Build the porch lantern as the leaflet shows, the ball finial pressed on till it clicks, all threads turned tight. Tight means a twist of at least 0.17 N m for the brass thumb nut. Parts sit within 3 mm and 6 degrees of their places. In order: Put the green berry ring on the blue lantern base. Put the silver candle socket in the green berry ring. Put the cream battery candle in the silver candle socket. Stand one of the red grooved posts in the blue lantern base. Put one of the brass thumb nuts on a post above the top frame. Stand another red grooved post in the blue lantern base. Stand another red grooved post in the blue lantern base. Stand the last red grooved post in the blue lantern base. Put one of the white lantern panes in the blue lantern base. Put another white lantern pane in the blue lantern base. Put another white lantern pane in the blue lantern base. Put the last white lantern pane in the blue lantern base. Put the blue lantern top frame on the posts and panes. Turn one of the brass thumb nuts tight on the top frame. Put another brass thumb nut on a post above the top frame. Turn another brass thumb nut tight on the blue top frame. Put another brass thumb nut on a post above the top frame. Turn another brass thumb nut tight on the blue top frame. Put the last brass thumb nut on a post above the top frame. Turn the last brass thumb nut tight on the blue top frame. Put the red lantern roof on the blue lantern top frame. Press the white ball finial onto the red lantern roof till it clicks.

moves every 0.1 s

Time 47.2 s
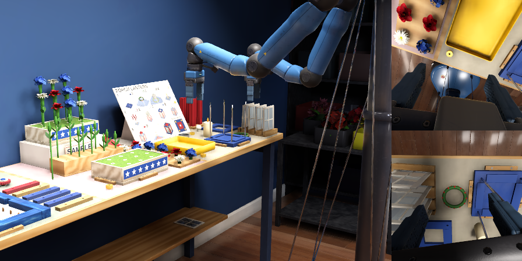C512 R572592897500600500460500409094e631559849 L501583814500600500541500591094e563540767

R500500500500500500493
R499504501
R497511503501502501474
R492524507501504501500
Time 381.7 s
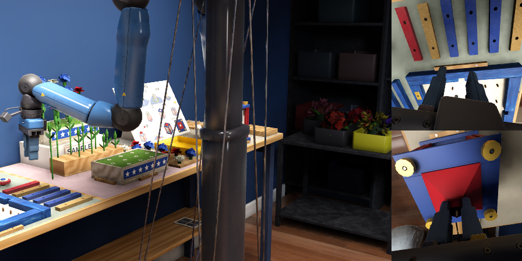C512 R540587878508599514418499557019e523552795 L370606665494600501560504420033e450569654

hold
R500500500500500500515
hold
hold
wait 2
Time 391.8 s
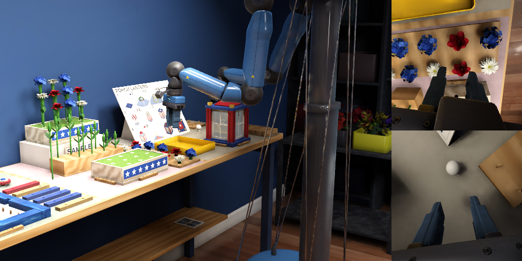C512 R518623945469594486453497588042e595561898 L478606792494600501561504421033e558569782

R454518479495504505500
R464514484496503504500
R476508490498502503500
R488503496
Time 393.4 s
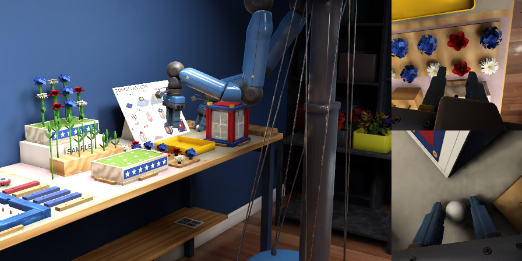C512 R504639938463591482457500590042e583554903 L478606792494600501561504421033e558569782

hold
hold
R500499500500500500469
hold
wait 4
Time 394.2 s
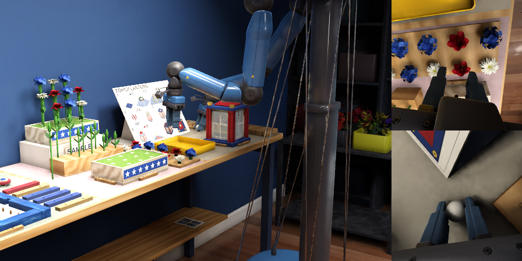C512 R504639938463591482457501590028e583554903 L478606792494600501561504421033e558569782

R502489495
R505477489
R510470480
R514465472
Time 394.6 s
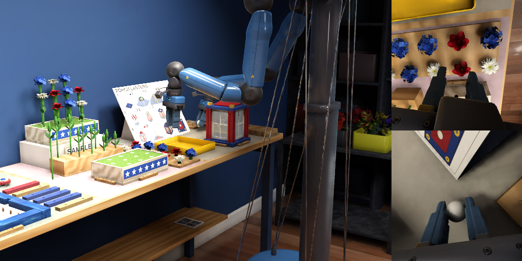C512 R506631934463591482457500591028e589559897 L478606792494600501561504421033e558569782

R515459469
R514455471
R512452477
R510450481
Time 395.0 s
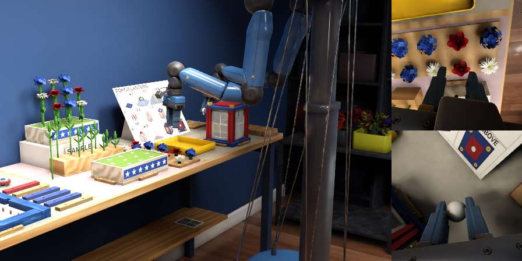C512 R512611922463591483458500591028e599565887 L478606792494600501561504421033e558569782

R509449483
R510449483
R511450480
R513453476
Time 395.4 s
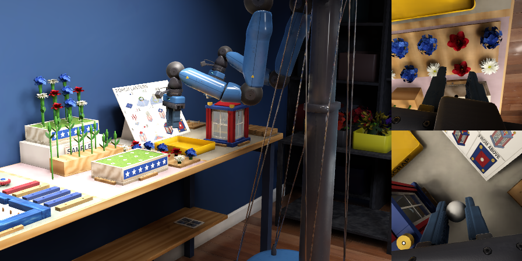C512 R516589914463591483458500591028e601566885 L478606792494600501561504421033e558569782

R518462469500500501500
R522473462
R525485456500500501500
R527494453
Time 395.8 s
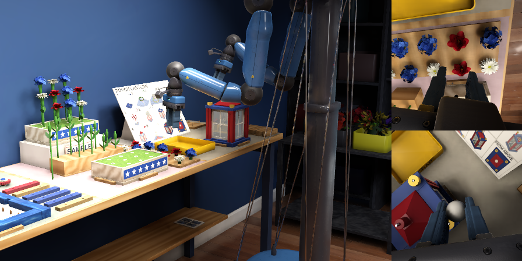C512 R524577901462591484458499591028e608568879 L478606792494600501561504421033e558569782

R527499454
R525500457499499499500
R519501466
R513501477499499498500
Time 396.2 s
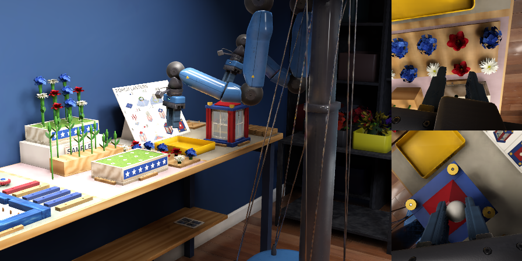C512 R536576880462591483458499591028e621569872 L478606792494600501561504421033e558569782

R506500489
hold
R500500500
hold
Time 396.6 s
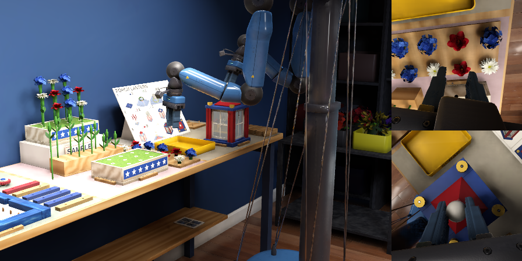C512 R538576878463591482457500590028e623569871 L478606792494600501561504421033e558569782

hold
hold
hold
hold
hold
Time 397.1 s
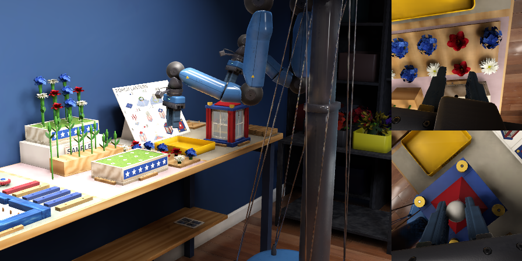C512 R538576878463591482457500590028e623569871 L478606792494600501561504421033e558569782

R501504499
R501508498
R501509499
R501508499
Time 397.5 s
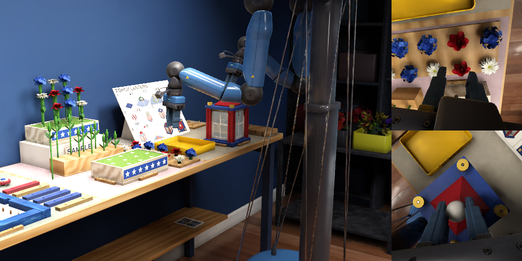C512 R538579877463591482457500590028e625569871 L478606792494600501561504421033e558569782

R500504500
R500501500
hold
hold
R500503500
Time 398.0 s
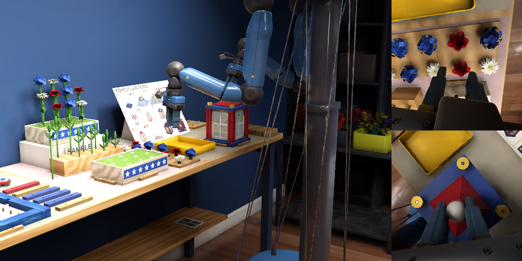C512 R538581877463591482457500590028e626569871 L478606792494600501561504421033e558569782

R500506500
R500509500
R500512500
R500514500
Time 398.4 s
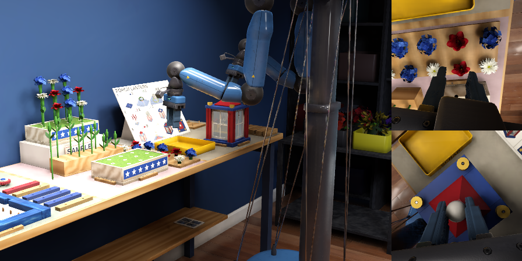C512 R538581877462591482457499590028e627569870 L478606792494600501561504421033e558569782

R500516500
R500516500
hold
hold
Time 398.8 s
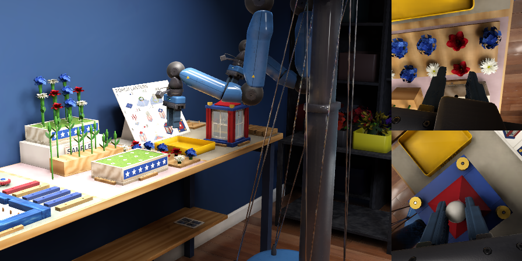C512 R538582877461590483457499590028e628569870 L478606792494600501561504421033e558569782

R500509500
R500504500
R500500500
R500497500
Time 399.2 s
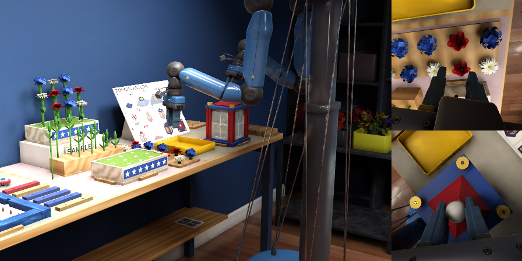C512 R538582877463591482457500590028e627569870 L478606792494600501561504421033e558569782

R501496500
hold
hold
hold
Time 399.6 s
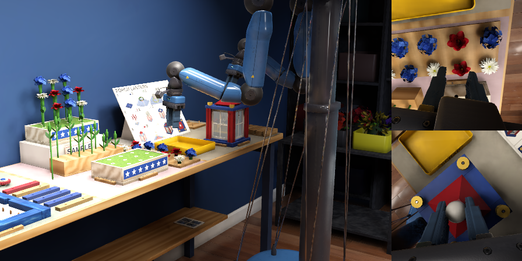C512 R538581877463591482457500590028e626569871 L478606792494600501561504421033e558569782

R500500500
hold
R500502500
R500503500
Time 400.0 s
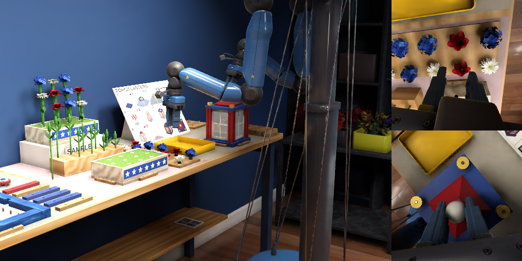C512 R538582877463591482457500590028e626569871 L478606792494600501561504421033e558569782

R500502500
hold
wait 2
R500501500500500500514
hold
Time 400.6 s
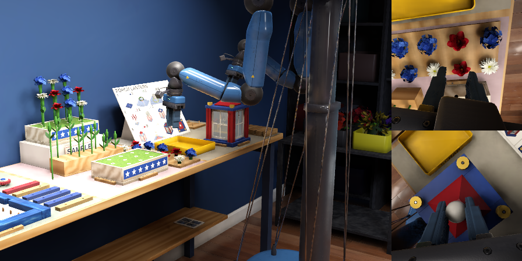C512 R538582877463591482457500590028e627569870 L478606792494600501561504421033e558569782

hold
hold
hold
hold
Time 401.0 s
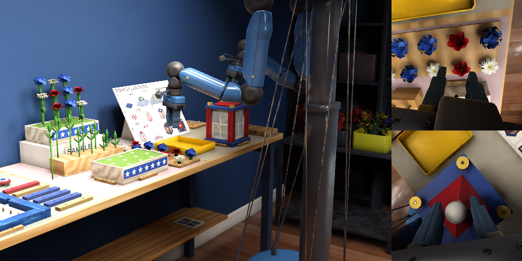C512 R538582877463591482457500590042e627569870 L478606792494600501561504421033e558569782

R500494500
R500483500499500501500
R499474499498501504500
R498469499496501509500
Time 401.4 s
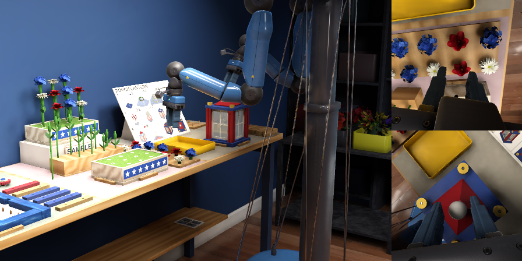C512 R538574877459589481458500591042e624569871 L478606792494600501561504421033e558569782

R496468505494500512500
R494467516494499513500
R493469527495500511500
R492476533496500508500
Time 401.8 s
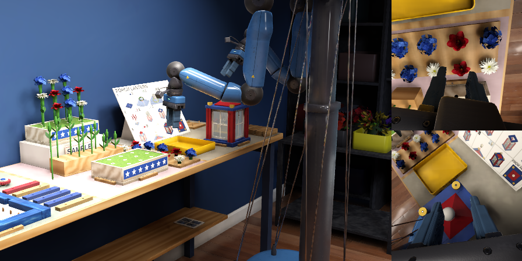C512 R536561883445580474457500590042e620569873 L478606792494600501561504421033e558569782

R492483531498500506500
R494489523499500504500
R497494513
hold
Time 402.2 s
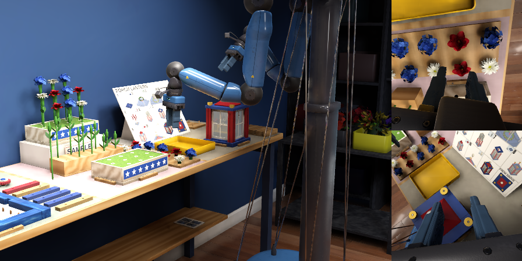C512 R533556894441575472457500590042e614569878 L478606792494600501561504421033e558569782

R500499500
hold
R500500500
hold
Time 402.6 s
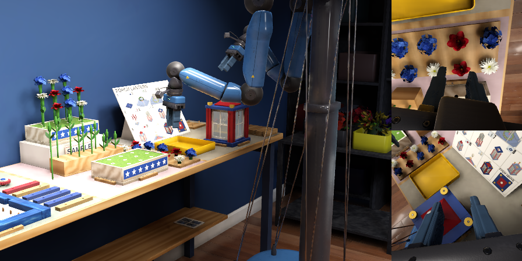C512 R533556894441575472457500590042e613569878 L478606792494600501561504421033e558569782

hold
hold
hold
hold
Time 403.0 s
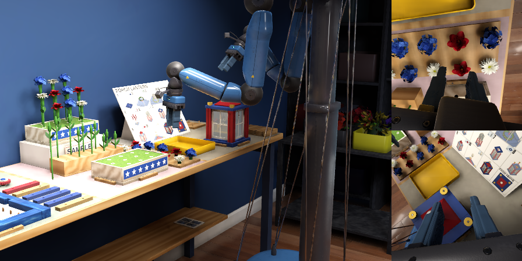C512 R533556894441575472457500590042e613569878 L478606792494600501561504421033e558569782

hold
hold
hold
hold
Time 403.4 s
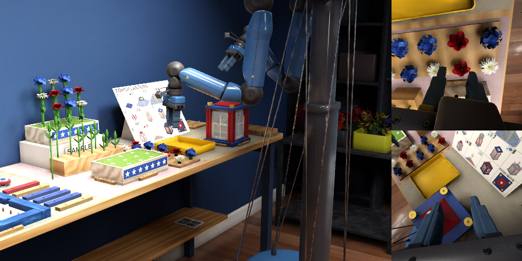C512 R533556894441575472457500590042e613569878 L478606792494600501561504421033e558569782

done
